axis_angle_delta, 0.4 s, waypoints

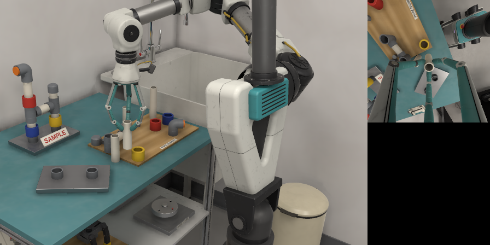R 460 -1 141, -1 -1 -100, -64 77 0, 20, tips 0 -16 198, 14 8 199, -14 9 199. Base. Camera -472 880 759, 57 -70 -43, -76 -65 5

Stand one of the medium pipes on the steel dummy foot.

position: 1.0 10.5 -0.3; rotation: 0.92 -0.40 0.04 0.5; gripper: 0.6; thumb: 0.0 1.7 -0.6; index: -2.4 -1.3 -1.0; middle: 2.2 -1.4 -1.0
base: 0.0 -0.1 0.0
